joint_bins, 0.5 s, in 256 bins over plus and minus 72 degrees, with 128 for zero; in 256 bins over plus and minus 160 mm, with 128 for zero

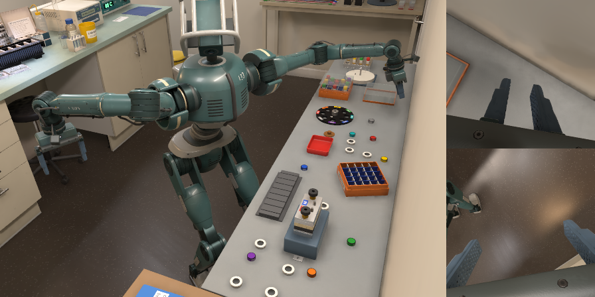R joints 121 27 69 110 62 86 40, 57 -590 192, 0 0 -100, 0 -100 0, 110. L joints 114 96 -102 68 77 -82 20, 336 746 112, 21 23 -95, 75 -67 1, 28. Torso joints 344. Base. Camera 1226 -757 915, -70 46 -55, 57 82 -5

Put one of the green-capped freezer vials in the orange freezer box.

128 128 128 128 128 128 128 255 128 128 128 128 128 128 128 65 128 128 135 130
